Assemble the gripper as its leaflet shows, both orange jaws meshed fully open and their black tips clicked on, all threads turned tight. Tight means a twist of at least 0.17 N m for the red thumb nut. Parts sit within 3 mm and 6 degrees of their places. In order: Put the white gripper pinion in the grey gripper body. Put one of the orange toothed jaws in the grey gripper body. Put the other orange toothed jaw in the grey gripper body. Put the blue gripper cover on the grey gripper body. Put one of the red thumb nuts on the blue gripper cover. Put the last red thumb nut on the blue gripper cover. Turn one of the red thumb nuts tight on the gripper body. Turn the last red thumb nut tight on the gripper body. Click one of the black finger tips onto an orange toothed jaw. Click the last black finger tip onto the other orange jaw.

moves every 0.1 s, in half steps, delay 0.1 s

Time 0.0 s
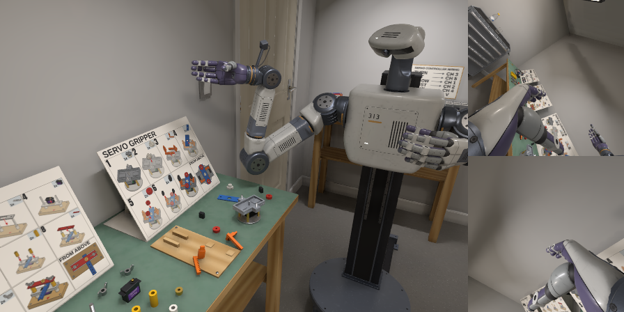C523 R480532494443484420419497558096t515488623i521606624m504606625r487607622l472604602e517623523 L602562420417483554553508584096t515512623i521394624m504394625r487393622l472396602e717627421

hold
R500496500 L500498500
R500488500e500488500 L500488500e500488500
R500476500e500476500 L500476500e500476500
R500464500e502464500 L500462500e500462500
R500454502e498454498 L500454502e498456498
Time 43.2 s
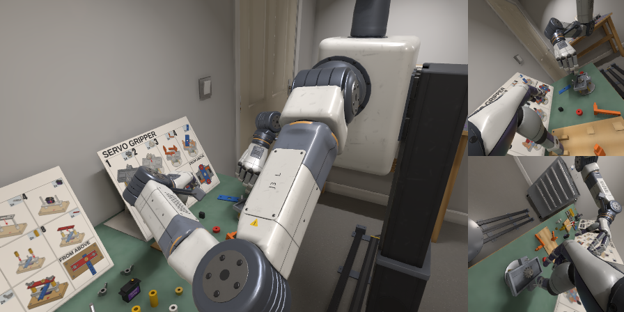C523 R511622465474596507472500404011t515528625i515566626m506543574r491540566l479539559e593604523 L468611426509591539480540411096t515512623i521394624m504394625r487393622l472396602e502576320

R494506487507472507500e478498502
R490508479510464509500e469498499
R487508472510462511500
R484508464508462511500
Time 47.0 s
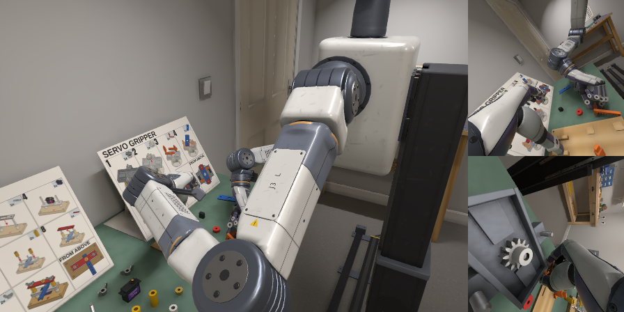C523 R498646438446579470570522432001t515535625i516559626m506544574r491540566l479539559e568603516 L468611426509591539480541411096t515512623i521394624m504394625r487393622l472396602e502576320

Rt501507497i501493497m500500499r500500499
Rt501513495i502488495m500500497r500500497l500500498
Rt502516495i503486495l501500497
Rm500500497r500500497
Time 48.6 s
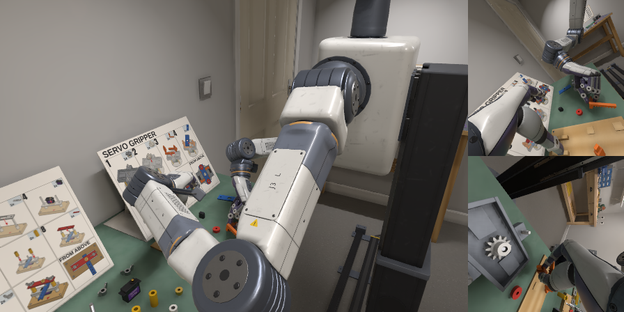C523 R498638439446579470570522433000t515537624i516557626m506544563r490541556l478541551e566602517 L468611426509591539480541411096t515512623i521394624m504394625r487393622l472396602e502576320

hold
R500494500502508498500
R500488498503516495500
R502484500505524493500
R502484502507526491500
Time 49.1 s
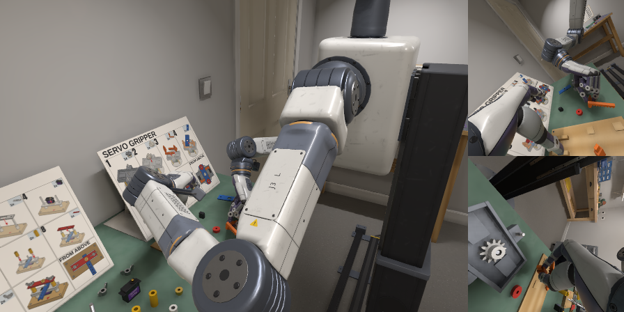C523 R498636439446580475566522428000t515537624i516557626m506545563r490543556l478542551e566602517 L468611426509591539480541411096t515512623i521394624m504394625r487393622l472396602e502576320

R505484503507526491500
R503486504507526491500
R505486507505526491500
R506484509504526489500
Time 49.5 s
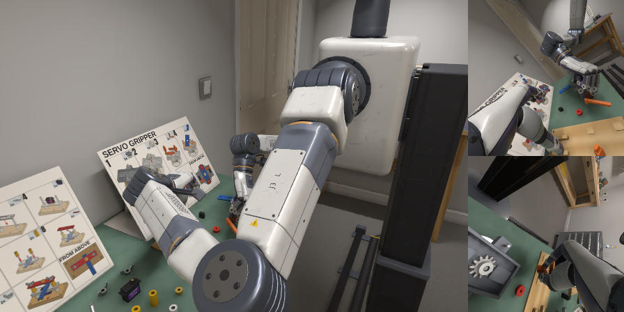C523 R498634440448585488553521418000t515537624i516557626m506545563r490543556l478542551e566602516 L468611426509591539480541411096t515512623i521394624m504394625r487393622l472396602e502576320

R508484511506524489500
R508484513506524487500
R507484515504526487500
R507486517504526485500e505504493
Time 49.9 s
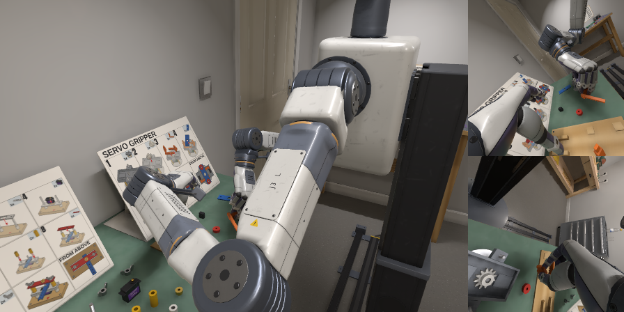C523 R500630443454589499541520411000t515537624i516557626m506545563r490543556l478542551e566603516 L468611426509591540480541411096t515512623i521394624m504394625r487393622l472396602e502576320

R509486517504526485500
R509486517504526485500
R509488517504526485500
R509488519503526483500
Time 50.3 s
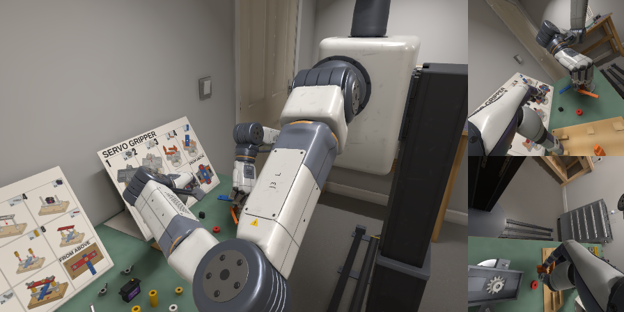C523 R502628446464593509526519405000t515537624i516557626m506545563r490543556l478542551e567603515 L468611426509591540480541411096t515512623i521394624m504394625r487393622l472396602e502576320

R507488519503526483500
R507488519501526482500
R507490519499526482500
R508490521499526482500
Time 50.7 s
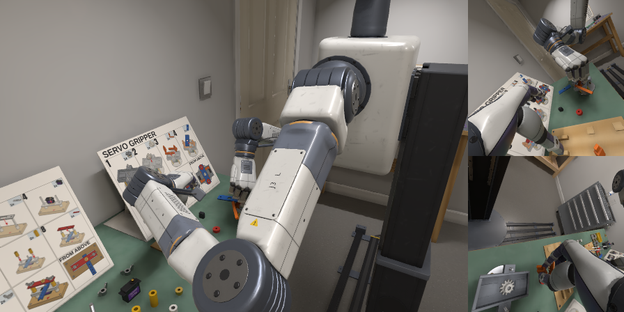C523 R504626450477596515511518402000t515537624i516557626m506545563r490543556l478542551e567603514 L468611426509591540480541411096t515512623i521394624m504394625r487393622l472396602e502576320

R510492521499526482500t502513495
R508492521499526480500
R508494521497526480500
R508492521497526480500
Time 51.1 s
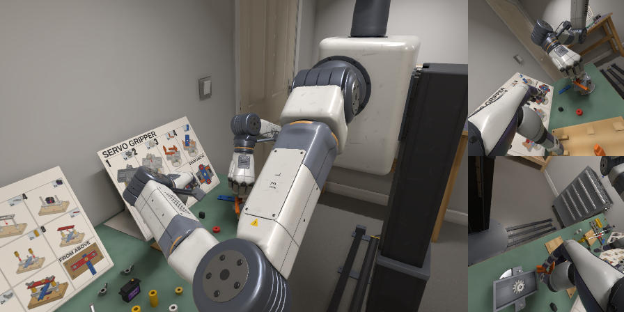C523 R506624454493598516496516401000t515536624i516557626m506545563r490543556l478542551e568603514 L468611426509591540480541411096t515512623i521394624m504394625r487393622l472396602e502576320

R510494523494526479500
R508494523494526479500
R508494525492526479500
R508494523492526479500
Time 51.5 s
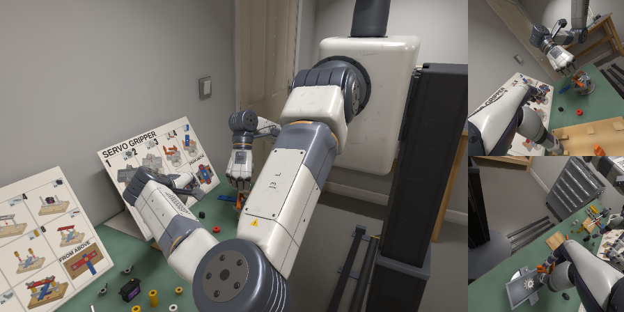C523 R509623459509599513481514403000t515536624i516557626m506545563r490543556l478542551e569604515 L468611426509591540480541411096t515512623i521394624m504394625r487393622l472396602e502576320

R508496523490528479500
R508498525490528479500e518510497
R508498525488526480500e520508501
R508498525488526478500e519500515
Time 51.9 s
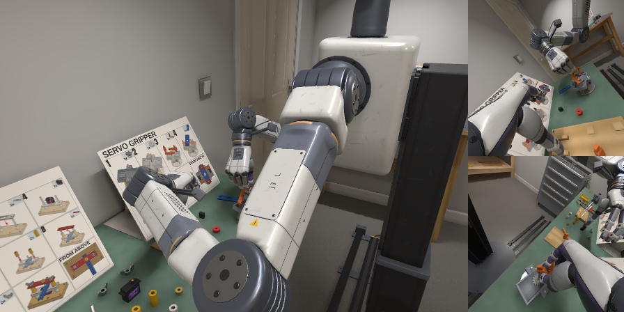C523 R511622463524597503464512407000t515536624i516557626m506545563r490543556l478542551e572605515 L468611426509591540480541411096t515512623i521394624m504394625r487393622l472396602e502576320

R508500525486526478500e521490529
R508502525485526480500e524494524
R508502523485526480500
R510502521483528481500
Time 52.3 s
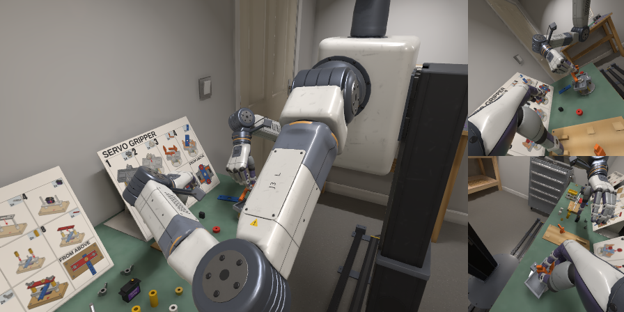C523 R513622467537592488450509414000t515536624i516557626m506545563r490543556l478542551e576604519 L468611426509591539480541411096t515512623i521394624m504394625r487393622l472396602e502576320

R508504521481528481500
R508506521481526481500
R508508521479526481500
R507510519479526481500
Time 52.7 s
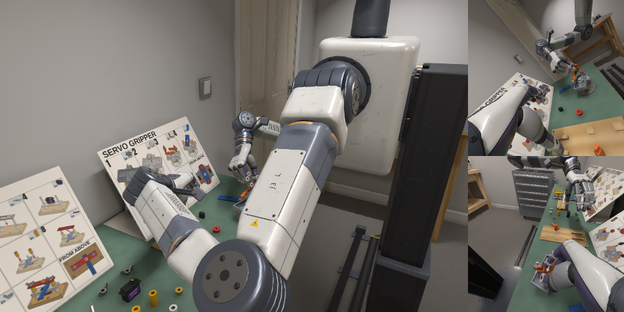C523 R515622471545584469436506423000t515536624i516557626m506545563r490543556l478542551e582606519 L468611426509591540480541411096t515512623i521394624m504394625r487393622l472396602e502576320

R507512517477526482500
R504514513477526484500
R504516512475528484500
R503518508475526486500
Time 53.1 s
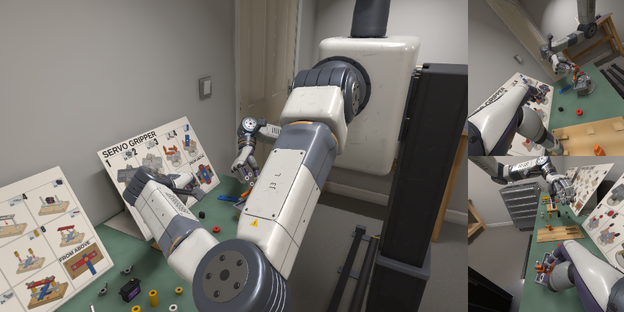C523 R516624473547572448424503436000t515536624i516557626m506545563r490543556l478542551e589607518 L468611426509591540480541411096t515512623i521394624m504394625r487393622l472396602e502576320

R503522506482518491500
R500528502489510496500
R500520500
hold
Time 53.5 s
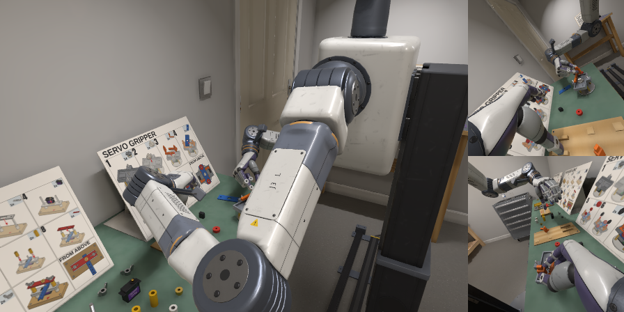C523 R516628473544562435417501444000t515536624i516557626m506545563r490543556l478542551e595609515 L468611426509591540480541411096t515512623i521394624m504394625r487393622l472396602e502576320

hold
hold
R500500500500498500500
R500500500498498498500
R498502500498498498500
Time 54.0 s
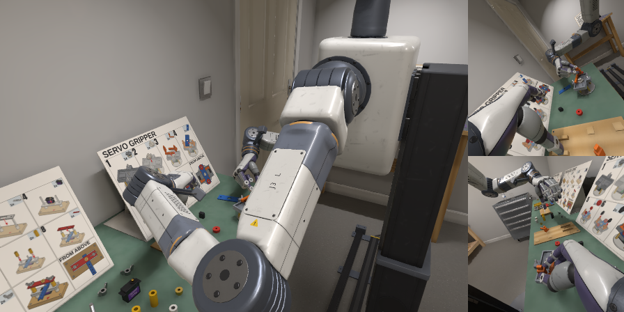C523 R516629473544562435417501444000t515536624i516557626m506545563r490543556l478542551e595609515 L468611426509591539480541411096t515512623i521394624m504394625r487393622l472396602e502576320

R500504500
R500506500
R500506500
R500508500
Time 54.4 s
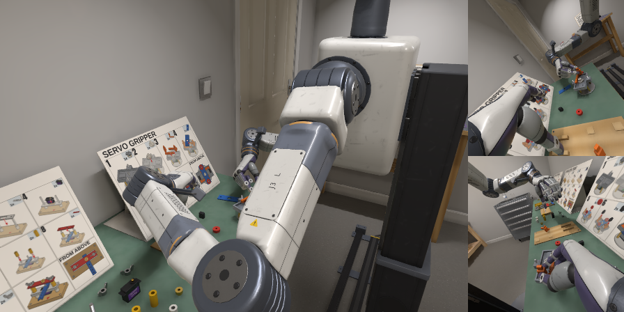C523 R516630473545561435418501443000t515536624i516557626m506545563r490543556l478542551e594609515 L468611426509591539480541411096t515512623i521394624m504394625r487393622l472396602e502576320

R500510500
R500512500
R500512500
R500508500
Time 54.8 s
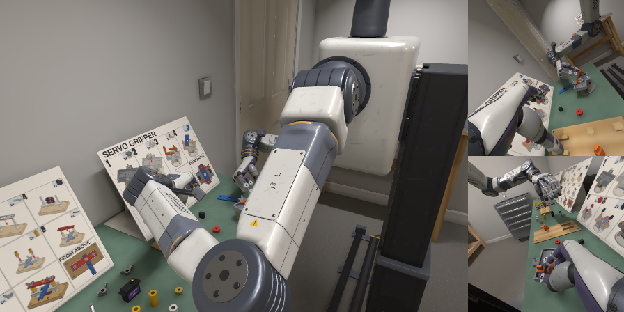C523 R516632473545561435418501443000t515536624i516557626m506545563r490543556l478542551e594609514 L468611426509591539480540411096t515512623i521394624m504394625r487393622l472396602e502576320

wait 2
Rt501507498i501493497
Rt499500500i500499500
Rt500498500i500502500
Rt500496500i500504500
Rt500495500i499506500m500500502r500499502l500499501
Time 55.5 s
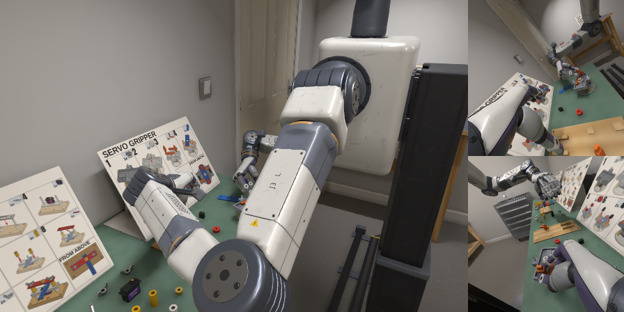C523 R516632473545561435418501443003t515534624i516559626m506545563r490543556l478542551e594609514 L468611426509591539480541411096t515512623i521394624m504394625r487393622l472396602e502576320

Rt500495500m500501504r500497503l501498505
Rt500498500i499503500m500500505r500498506l500499503
Rm500498508r500499504l501498503
R500490500m500498506r500500503l501498503
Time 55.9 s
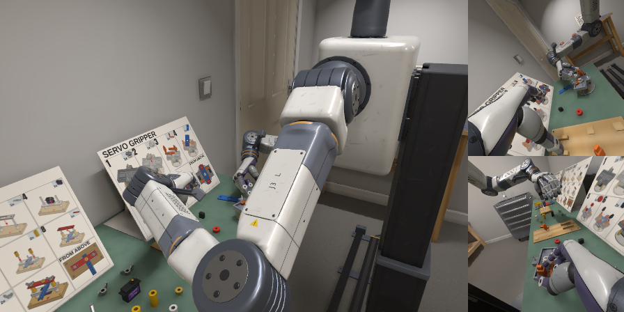C523 R516632473545561435418501443010t515530624i515564626m506545567r490540561l478540555e594609514 L468611426509591539480541411096t515512623i521394624m504394625r487393622l472396602e502576320

R500474500r500500502
R500458500m500500502r500500502l500500502
R500450500m500500502r500500502l500500502
R500460500r500500502
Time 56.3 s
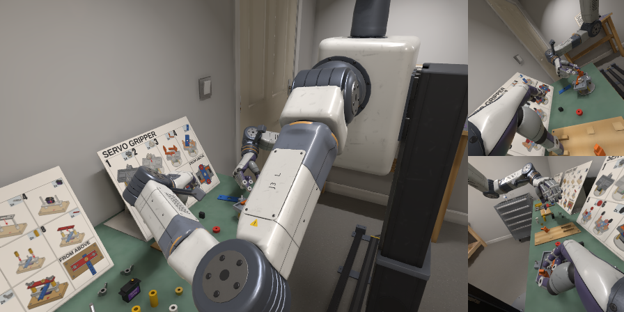C523 R516627473545561435417501444009t515530624i515564626m506543573r490540563l479539558e594609515 L468611426509591539480541411096t515512623i521394624m504394625r487393622l472396602e502576320

R500478500r500500502
Rl500501501
hold
hold
R489486484505504507500t500493500i500506500 L489492484500498500500t500489501i500511501m500512500r500512500l500509504
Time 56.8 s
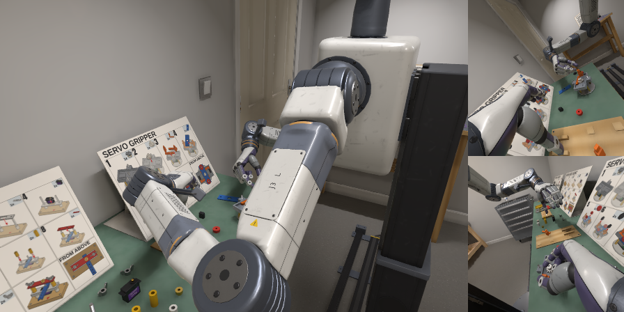C523 R516623473545561435417501443009t515530624i515564626m507543574r490540566l479539560e594608516 L468611426509591539480541411096t515512623i521394624m504394625r487393622l472396602e502576320

R475470462512508514500 L478482465500494500500
R461456438517512519500 L465472447500492500500t500487501i500513500m500512500r500511500l500507503
R453452423517512519500t500498500e466512467 L459466434500492500500t500488500i500511500m500512500r500512500l501507503
R445456416517514519500e455512459 L453462427500492500500t500488500i500512500m500512500r500512500l501518503
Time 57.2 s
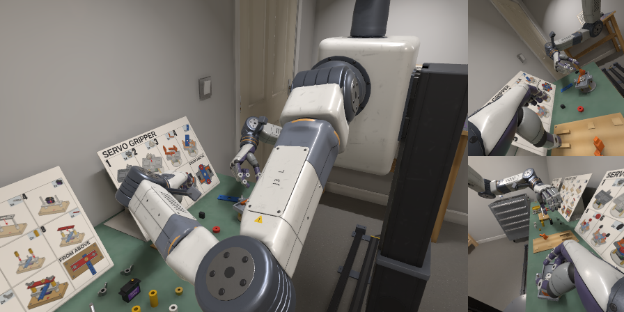C523 R512618467537569438415498447018t515524624i515570626m507543574r490540566l479539560e592609514 L465608421508591540483540410080t515500624i521407625m504406625r488405622l472404606e503573316

R443462414517514517500e446510456 L451462427500492500500t500489500i500512500m500512500r500512500l500518502
R441468413517512517500e442502471 L454464431500492500500t500489500i500511500m500512500r500512500l500508501
R442476410515512516500e435488497 L457466434500492500500t500496500i500502500m500501500r500506500l500501500
R440486409517512515500e430476516 L464470443500492500500t501483497i500508499m500504499r500505500l500501500
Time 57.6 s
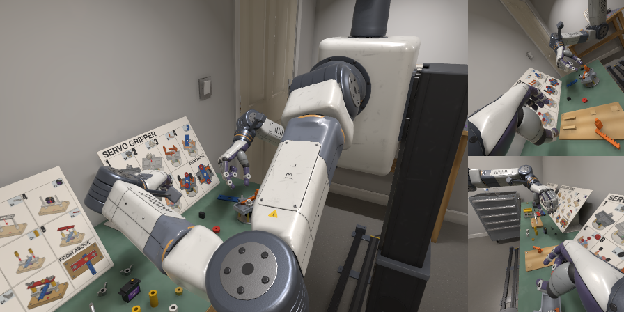C523 R500611451523580444411494454019t515523624i515570626m507543574r490540566l479539560e581611507 L455600406505591541488541410050t515486625i521422625m504421625r488420622l472422609e507567312

R442496408517512515500e424470517 L470478454500494500500t500497500i500502500m500503500
R442508410517512515500e428476494 L482486475498496500500t500495500i500504500m500503500
R443522412517514515500e441492461 L492496489t499505501i500499500m500502500
R445540416517514515500
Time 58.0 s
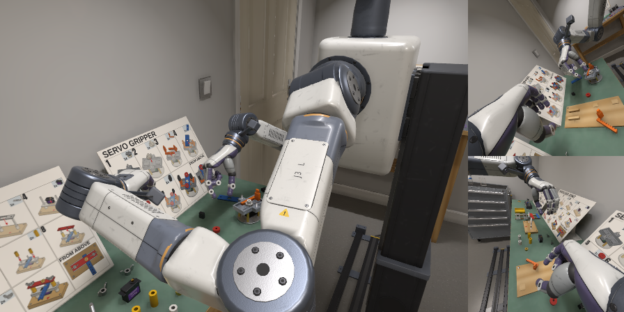C523 R488610433511587453409490460019t515523624i515570626m507543574r490540566l479539560e566606508 L449596397503591541492541409038t515478624i521426625m504425625r488425622l472423609e509566310

R453556423516512513500 Li500499500
R464572441516512513500 Lt500501500
R475582460516512513500
R488582478514512512500
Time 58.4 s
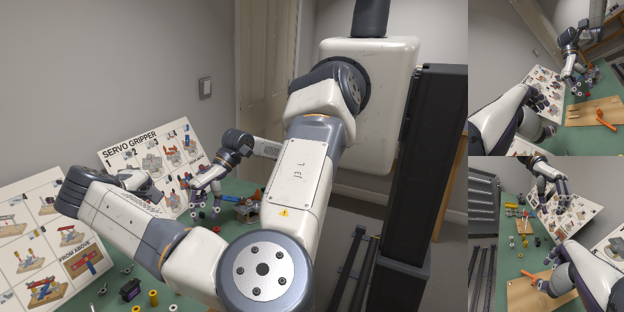C523 R478619418499593462407485466019t515523624i515570626m507543574r490540566l479539560e560607496 L449596397503592540492540409040t515481624i521426625m504426625r488425622l472423609e508566310

R498568490512508508500
R502544500
R500518502502502502500
hold
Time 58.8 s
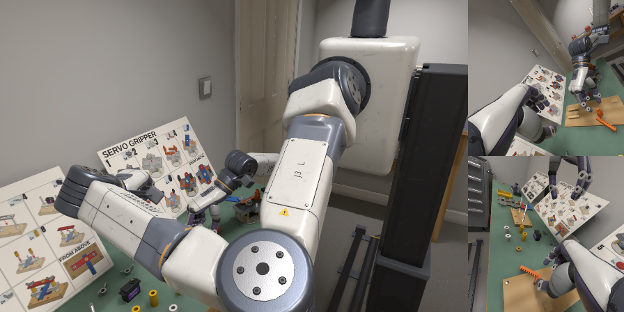C523 R476632416492595470406482470019t515523624i515570626m507543574r490540566l479539560e564610491 L449596397503592540492540409040t515481624i521426625m504426625r488425622l472423609e508566310

R500502500
hold
hold
R500516500502502498500
R500532500
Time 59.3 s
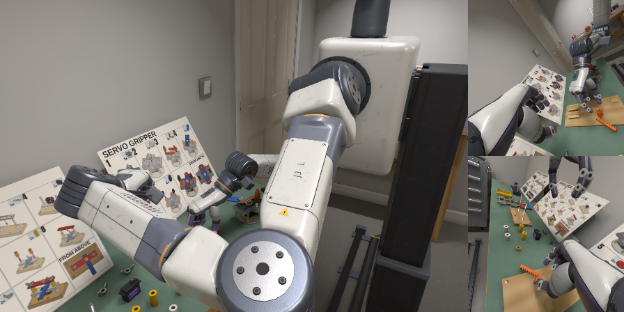C523 R476633416491595470406482470019t515523624i515570626m507543574r490540566l479539560e565610490 L449596397503592540492540409040t515481624i521426625m504426625r488425622l472423609e508566310

R502542500502502498500
R502540500
R500534500
R500524500
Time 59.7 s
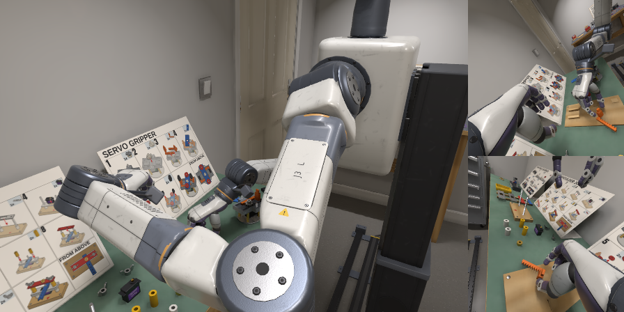C523 R476640416492595471406484471019t515523624i515570626m507543574r490540566l479539560e566611489 L449596397503592540492540409040t515481624i521426625m504426625r488425622l472423609e508566310

R500512500
hold
hold
Rt500505500i500494500
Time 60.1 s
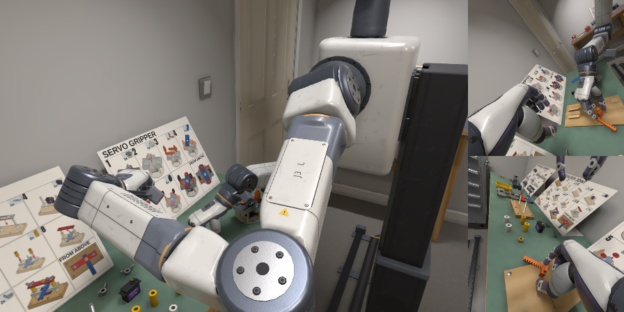C523 R476643416492595471406483471019t515523624i515570626m507543574r490540566l479539560e567611489 L449596397503592540492540409040t515481624i521426625m504426625r488425622l472423609e508566310

hold
Rt500505500i500494500
Rt500504500i500494500
Rt500504500i500494500
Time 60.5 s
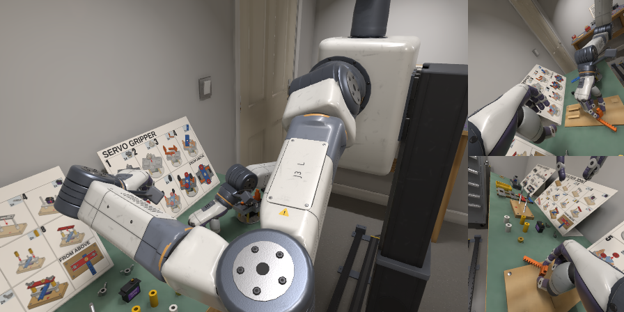C523 R476643416492595471406483471010t515528624i515564626m507543574r490540566l479539560e567611489 L449596397503592540492540409040t515481624i521426625m504426625r488425622l472423609e508566310

Rt500504500i501494500
Rt500502500i500498500
Rt500504499i501494498
R500502500t501509497i502489496m500500497r500500498l500500497
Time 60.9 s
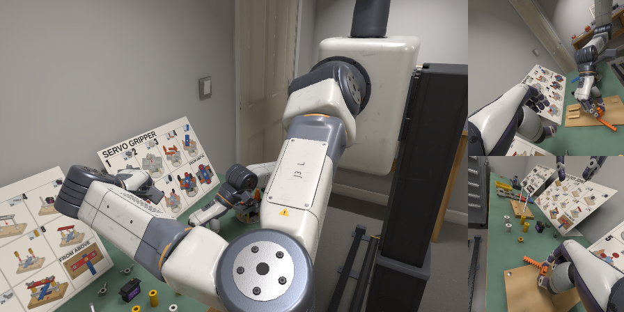C523 R476643416492595471406483472007t515530625i515561626m507543574r490540566l479539560e567611489 L449596397503592540492540409040t515481624i521426625m504426625r488425622l472423609e508566310

Rt501513496i502486495r500500497l501500497
Rm500500497
Rt501513496m500500497r500500497l501501498
R500500500m500500497r500500497l500500498
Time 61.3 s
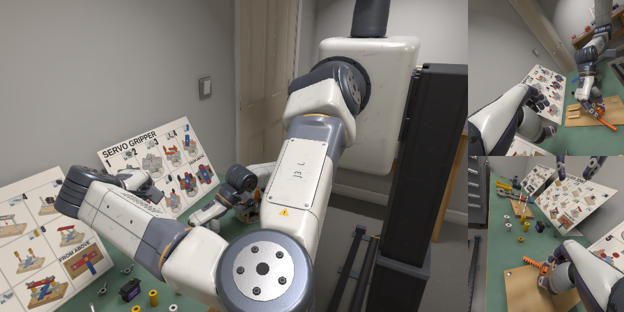C523 R476643416492595471406483471005t515531624i516559625m507543571r490540563l479539557e567611489 L449596397503592540492540409040t515481624i521426625m504426625r488425622l472423609e508566310

R500496500m500500497l500500498
R500490500m500500497r500500497l500500498
R500482500
R500472500m500500497r500501497l500501498
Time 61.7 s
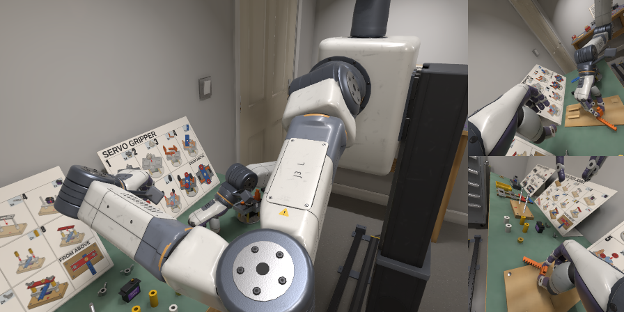C523 R476642416492595471406484472005t515531624i516559625m507544567r491540560l479540554e567611489 L449596397503592540492540409040t515481624i521426625m504426625r488425622l472423609e508566310

R500462500
R500460500m500500497l500501498
R500472500m500501498r499501499
hold
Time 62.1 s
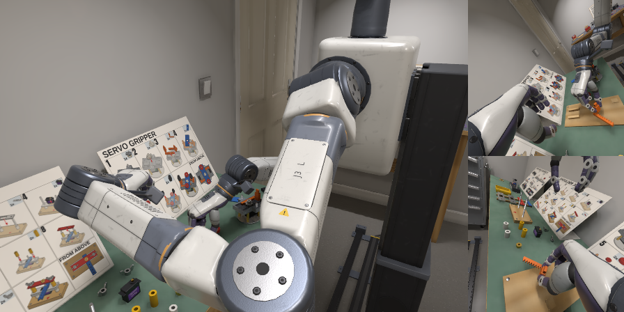C523 R476635416492595471406483472005t515531624i516559625m507544564r491541557l479541552e565611489 L449596397503592540492540409040t515481624i521426625m504426625r488425622l472423609e508566310

R500498500
Rr500501499l500501499
hold
R500494500500492498500
R500486502502480498500
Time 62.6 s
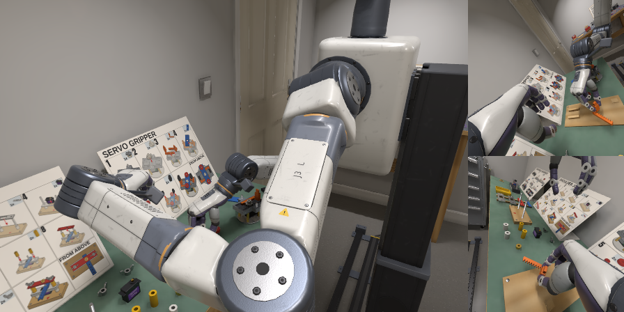C523 R477634416492595471406484471006t515531624i516559625m507545563r490542556l478542551e565610489 L449596397503592540492540409040t515481624i521426625m504426625r488425622l472423609e508566310

R501478508501468496500
R505478515501462496500
R510476523501458496500
R515478528501458496500
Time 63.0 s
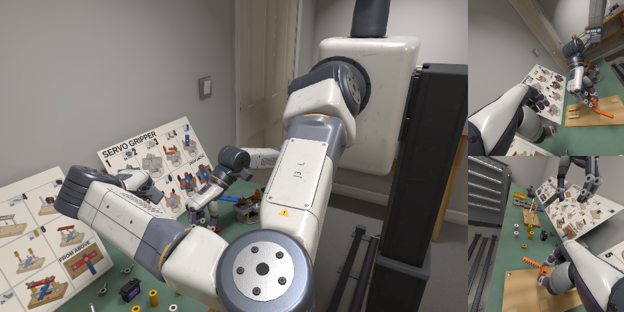C523 R477631417501596471414486452006t515531624i516559625m507545563r490542556l478542551e559606496 L449596397503592540492540409040t515481624i521426625m504426625r488425622l472423609e508566310

R517478532501458496500
R518480536503458495500
R518482537503458495500
R520484537503458495500
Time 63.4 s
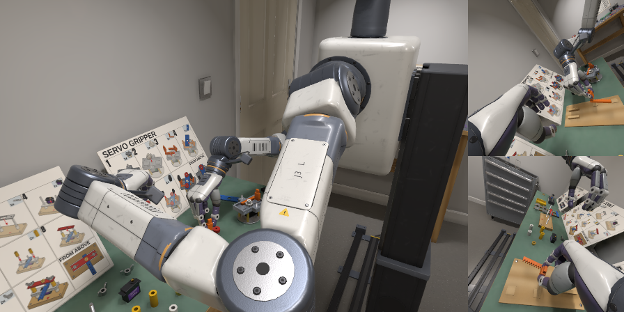C523 R481626424511596475431489429006t515531624i516559625m507545563r490542556l478542551e553600506 L449596397503592540492540409040t515481624i521426625m504426625r488425622l472423609e508566310

R520486537501458496500
R522486537501458496500
R522488537503458495500
R522492537504458497500
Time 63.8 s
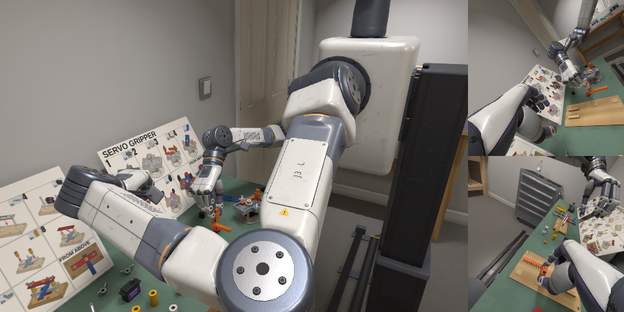C523 R486624431519596481453492412006t515531624i516559625m507545563r490542556l478542551e549594513 L449596397503592540492540409040t515481624i521426625m504426625r488425622l472423609e508566310

R522492537504458497500
R522492537504458497500
R522492537504458497500
R522494537504458499500
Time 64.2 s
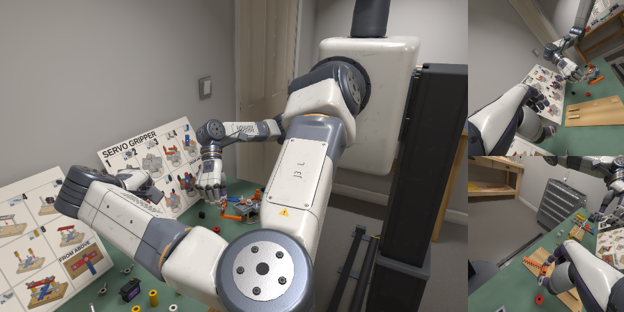C523 R491622439525596490480494402006t515531624i516559625m507545563r490542556l478542551e546589516 L449596397503592540492540409040t515481624i521426625m504426625r488425622l472423609e508566310

R524496536504458499500
R524498536504460499500
R525498538504458497500
R524500536504458497500
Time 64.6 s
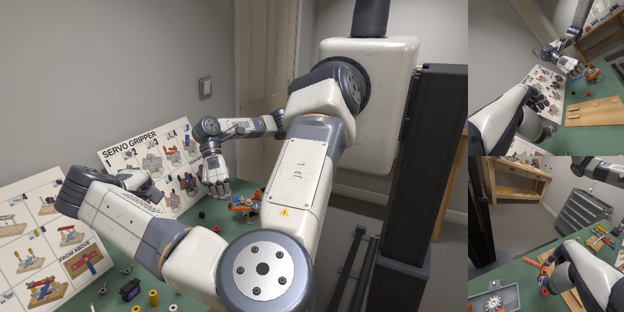C523 R496621447526596499508497400006t515531624i516559625m507545563r490542556l478542551e543586517 L449596397503592540492540409040t515481624i521426625m504426625r488425622l472423609e508566310

R522502535504458499500
R522506533504458499500
R519508531504458501500e483474507
R518510525502460500500e478464512
